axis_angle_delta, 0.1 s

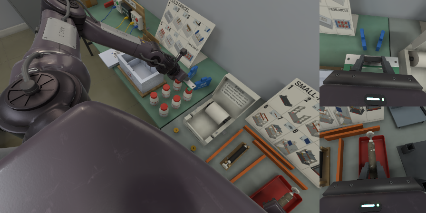R 361 -343 82, 58 -20 -79, -32 -95 0, 21. L 584 299 166, 63 -14 -76, -21 -98 0, 49. Base. Camera 104 44 767, 36 33 -87, 67 -75 0

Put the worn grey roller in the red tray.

right position: 0.0 0.1 -1.5; rotation: -0.05 -0.78 -0.62 0.8; gripper: 0.0
left position: 0.0 0.0 0.0; gripper: 4.0
base: 0.0 0.0 0.0
